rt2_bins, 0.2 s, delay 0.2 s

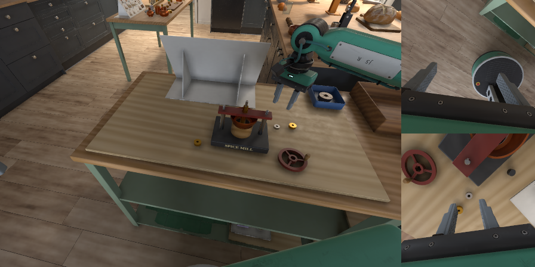R 568 -394 151, 0 0 -100, 86 52 0, 40. L 436 419 191, 0 0 -100, 0 -100 0, 110. Base. Camera 132 -17 525, 68 -15 -72, -21 -98 0

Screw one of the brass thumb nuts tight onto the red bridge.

0 128 106 105 127 127 167 163 128 128 128 128 128 128 0 128 128 128
